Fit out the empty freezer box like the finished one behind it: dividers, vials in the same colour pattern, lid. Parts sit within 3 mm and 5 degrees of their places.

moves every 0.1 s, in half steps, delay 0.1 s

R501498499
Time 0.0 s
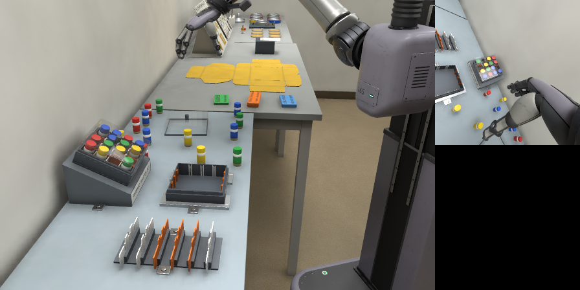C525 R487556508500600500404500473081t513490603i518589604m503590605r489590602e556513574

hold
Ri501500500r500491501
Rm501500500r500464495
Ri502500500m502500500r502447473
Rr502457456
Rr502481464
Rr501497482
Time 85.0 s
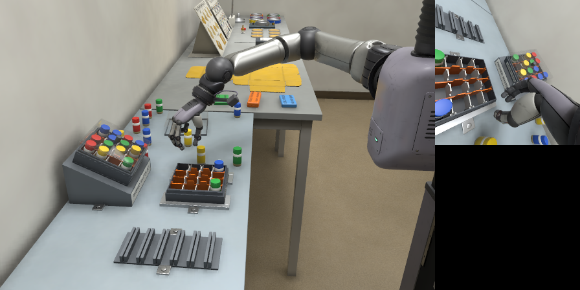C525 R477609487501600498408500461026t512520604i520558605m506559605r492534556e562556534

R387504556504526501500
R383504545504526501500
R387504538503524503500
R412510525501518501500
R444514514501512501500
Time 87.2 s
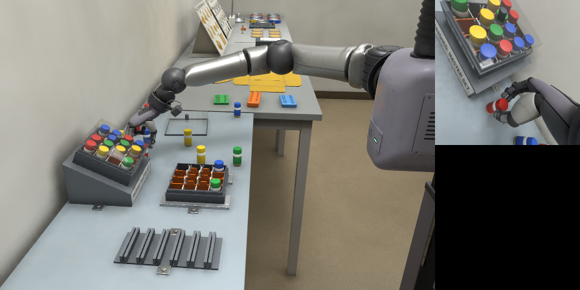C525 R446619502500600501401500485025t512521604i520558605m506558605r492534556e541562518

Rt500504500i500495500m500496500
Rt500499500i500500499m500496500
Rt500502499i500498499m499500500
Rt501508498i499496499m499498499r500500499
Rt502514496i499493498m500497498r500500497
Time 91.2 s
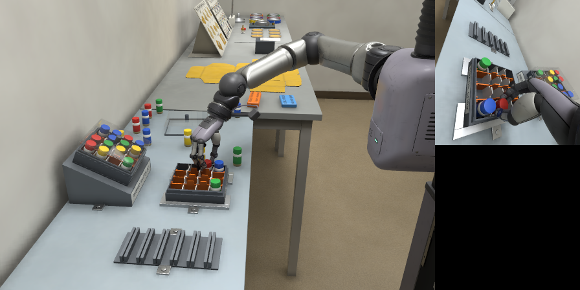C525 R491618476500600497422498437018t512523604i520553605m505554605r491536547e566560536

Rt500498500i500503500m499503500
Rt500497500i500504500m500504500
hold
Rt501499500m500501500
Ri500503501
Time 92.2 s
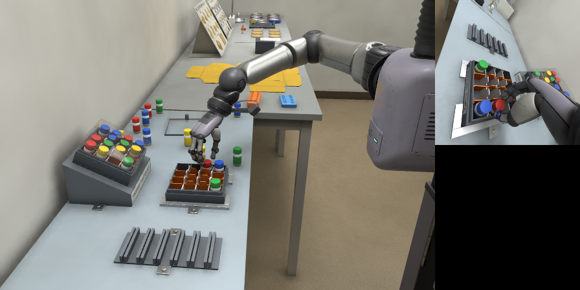C525 R491613476501600497422498437026t512520605i520559606m505558605r491535548e567559536

R523452591500512500500r501499505
R528480615501516499500
R531498629501518499500r500499503
R532506632503518500500r500500502
R532508632503518500500
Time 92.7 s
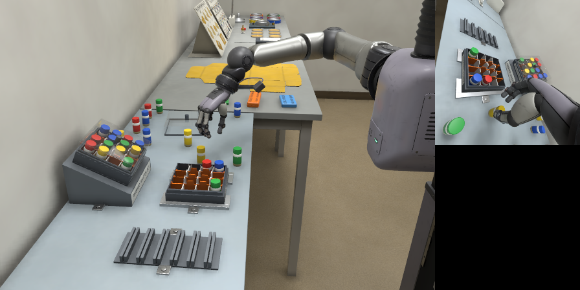C525 R496606498500600497416499446026t512520605i520559605m505559605r492534555e581557540

R532508632503518500500
R533506630501520499500
R532506632501520499500
R532508632501518499500
R532508632503518500500
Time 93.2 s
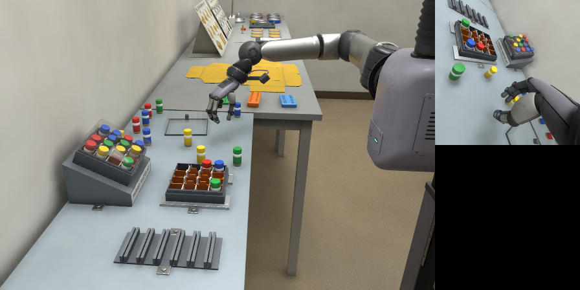C525 R503608529501600498409500459026t512520605i520559605m505559605r492534555e597559541

R532508632503518500500
R532506632503518500500
R532506632503518500500
R532506632503518500500
R532506632503520500500
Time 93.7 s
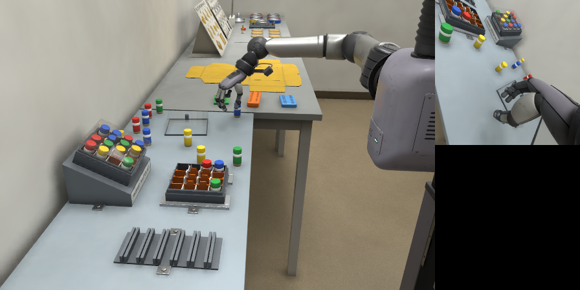C525 R510609558500600499404500471026t512520605i520559605m505559605r492534555e600560540

R530506630503520500500
R530506627503518500500
R526510608503516500500
R519514577
R512516543
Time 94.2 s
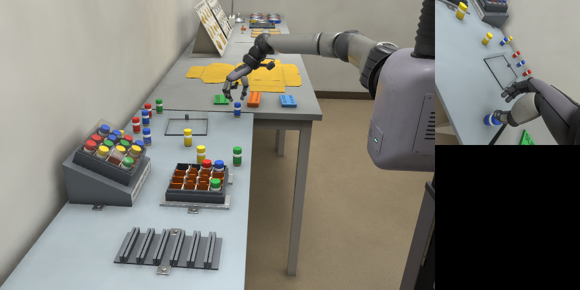C525 R515611582500600499401500483026t512520605i520559605m505559605r492534555e594559541

R505514518500504500500
hold
R500504500
hold
R500500497
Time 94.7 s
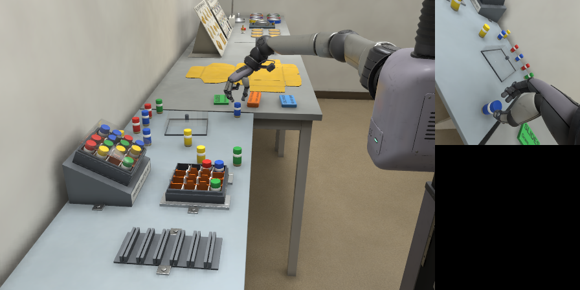C525 R516614586500600499401500485026t512520605i520559605m505559605r492534555e591559541

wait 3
R500506497
R500514497503498500500
R500522497
R499522499
R499516499
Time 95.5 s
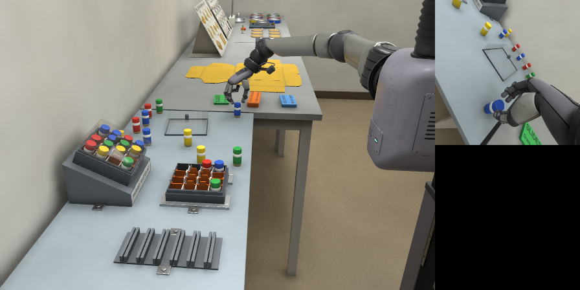C525 R516617586500600500401500484026t512520605i520559605m505559605r492534555e590560541

hold
hold
hold
Rt500505500i500497500m501496500
Ri500496500
Rt500505500i500496500m500495500
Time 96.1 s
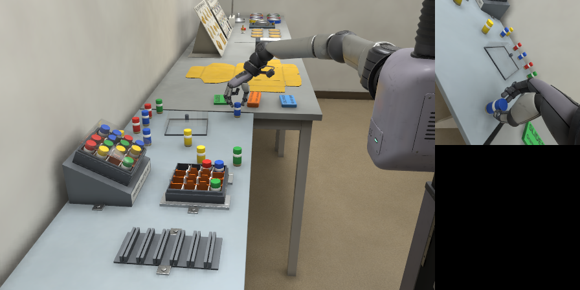C525 R516618586500600501401500484022t513522605i520557605m505557605r492534555e590560541

Rt500505500i500496500m500495500
Rt500501500i500499500m500499500
Rt501506498i499498499m500498499r500500499
Rt501512496i499496499m500496498r500500497
Rt501516495i499494498m499494497
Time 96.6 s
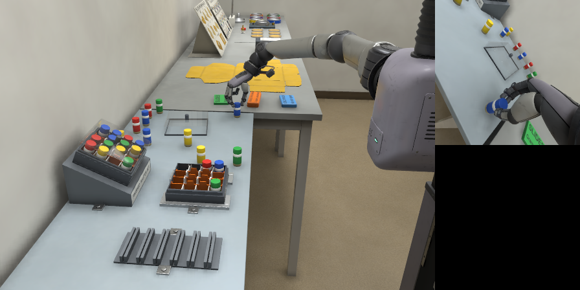C525 R516618586500600501401500484019t513524605i520555605m505555606r492534555e590560541

R500494497t501514496
R500480494i499493498m500493497r500500498
R497464489500498500500r500500498
R490456458500494500500r500500498
R478454423500490500500
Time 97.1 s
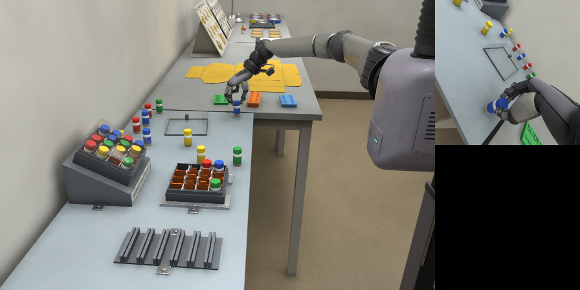C525 R516616586500600501401500484017t513525604i520555605m505554605r492534551e591560541

R468464390500486500500r500500498
R463472374500484500500
R461480367500482500500
R460484366499482501500r500501498
R460486366497482500500
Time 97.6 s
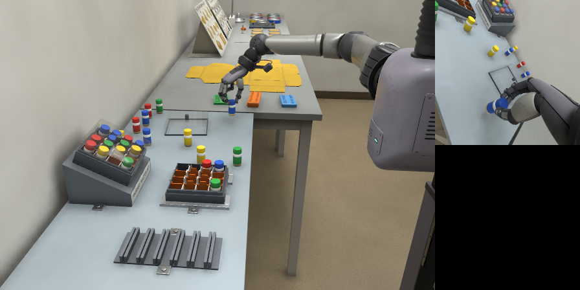C525 R510609565500600501403500475017t513525604i520555605m506554605r492534549e598560541

R460486366497482500500
R460484366500480500500
R460484366500480500500r499501499
R461484364500482500500
R460484366500482500500
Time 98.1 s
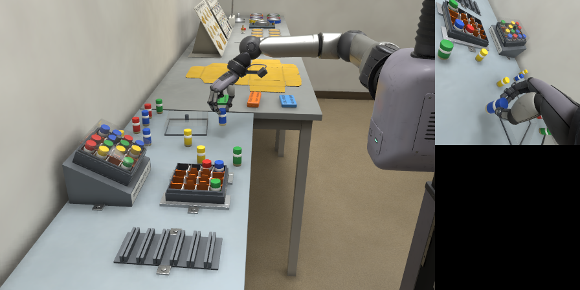C525 R500606534500600501408500460017t513525604i520555605m506554605r491536547e594559541

R461486367500482500500
R461486367499482499500
R461486367497482500500
R460484366499482501500e424486488
R461484367500482500500
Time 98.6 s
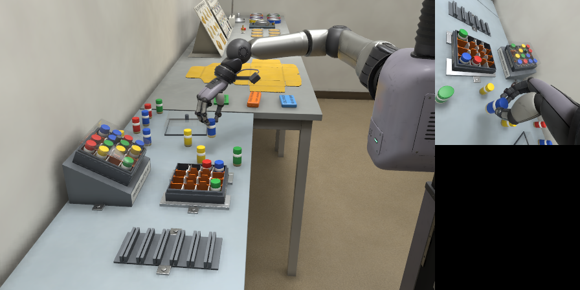C525 R492603505500600500414500448017t513525604i520555605m506554605r491536547e580555539

R461486367500482500500
R463494374500482500500
R468504387499484501500
R478522423
R490532458
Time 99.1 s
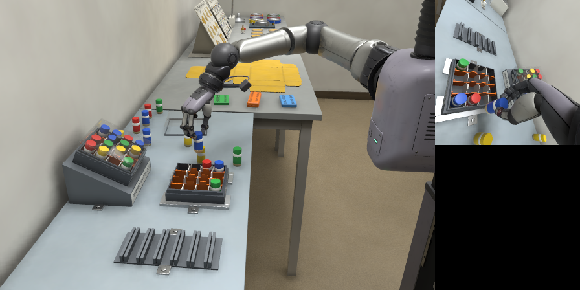C525 R484602479500600500422500438017t513525604i520555605m506554605r491536547e563551533

R498530487
R500518497
R501508499
hold
hold
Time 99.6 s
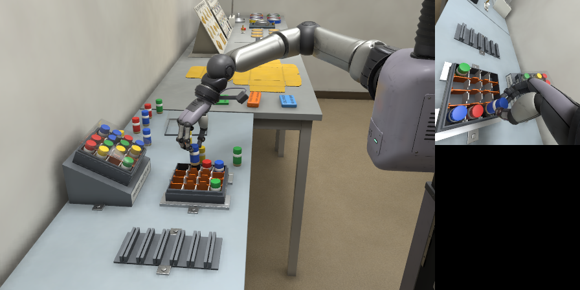C525 R483607476500600500422500437017t513525604i520555605m506554605r491536547e561552533

hold
R503510503499500501500
R503524506496500504500
R504542504e506526505
R501552501e503524503
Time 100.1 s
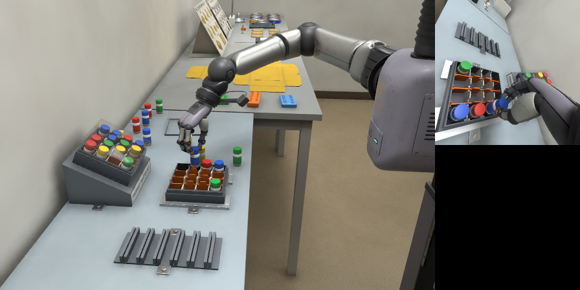C525 R483610477498600498422498437017t513525604i520555605m506554605r491536547e562554534

R501548499
R501538499
R500518497
R501508499
hold
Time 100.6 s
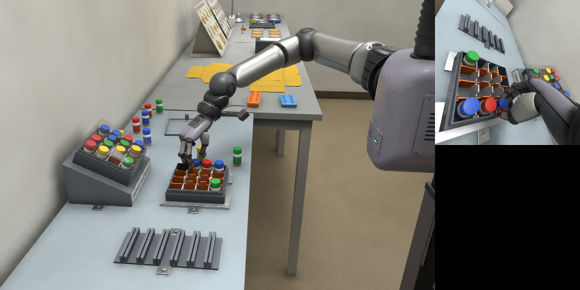C525 R483618477498600498422497437017t513525604i520555605m506554605r491536547e561557533

hold
Rt500507498i499497499m500496499
Rt500499500i500499500m500499500
Rt500498500i500502500m500502500
Rt500498500i500503500m500503500
Rt500498500i500503500m500503500
hold
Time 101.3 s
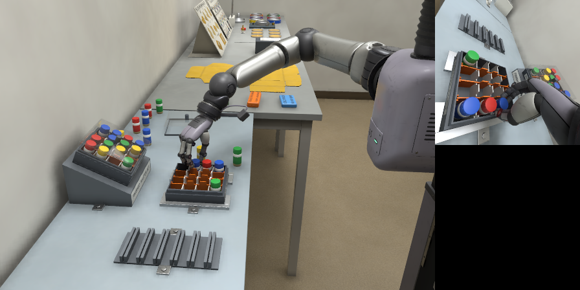C525 R483618477498600498422497437022t512522604i520557605m506557605r491536547e561557533

Rt500498500r500499503
hold
R500492497
R500478497
R500456500r500499502
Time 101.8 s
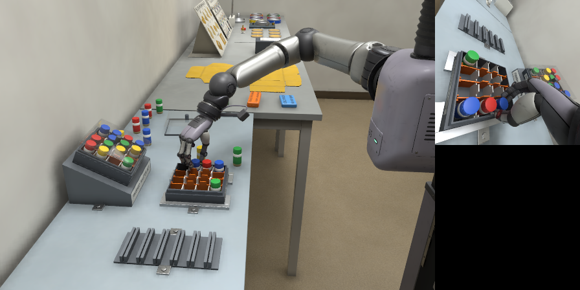C525 R483617477498600498422497437025t512521604i520558605m506558605r491535549e562556533

R502432504r501499504
R505434527r501499504
R510462560501500499500r500500504
R513496590503500497500
R513518604503500497500
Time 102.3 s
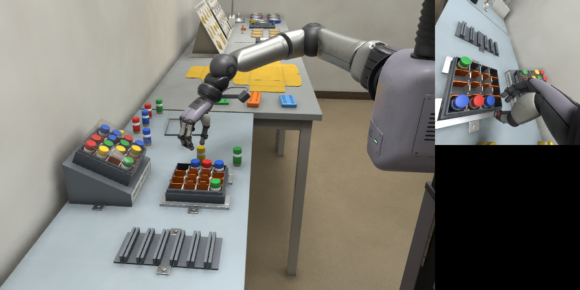C525 R484607483498600498422498437025t512521604i520558605m506558605r492534554e565554535

R513528590503500497500
R510530560
R506526529
R502518510
R500510500
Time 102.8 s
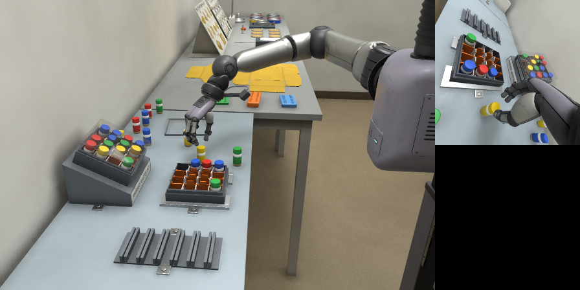C525 R486613498500600499422499437025t512521604i520558605m506558605r491534555e572556538

hold
hold
hold
R501508499
R501518499
R501526499501500499500
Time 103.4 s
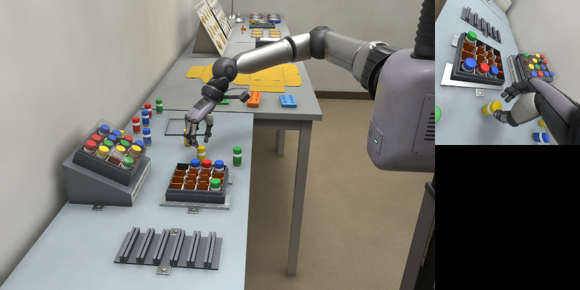C525 R486614498500600500422500437025t512521604i520558605m506558605r491534555e572557538

R501526499
R501518499
hold
hold
hold
